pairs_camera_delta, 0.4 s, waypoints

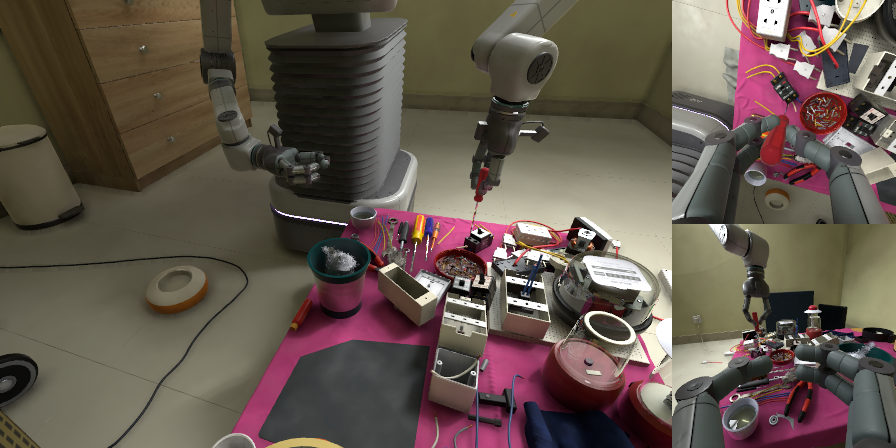R -28 -120 745, 88 24 -42, -48 49 -72, 21, tips 0 -20 129, 12 18 130, -12 19 130. L 299 -78 697, -1 77 63, -12 63 -77, 3, tips 0 8 143, 12 -12 145, -12 -11 146. Camera 750, -4 -84 -55

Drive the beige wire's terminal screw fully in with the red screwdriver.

R: position x=+0 y=+0 z=+0 grip=+1 thumb thumb_x=+0 thumb_y=+0 thumb_z=+0 index index_x=+0 index_y=+0 index_z=+0 middle middle_x=+0 middle_y=+0 middle_z=+0 | L: position x=-1 y=+1 z=+1 rotation rx=+0.2 ry=-6.5 rz=-5.3 grip=-3 thumb thumb_x=+0 thumb_y=-24 thumb_z=-14 index index_x=+0 index_y=+20 index_z=-9 middle middle_x=+0 middle_y=+22 middle_z=-11
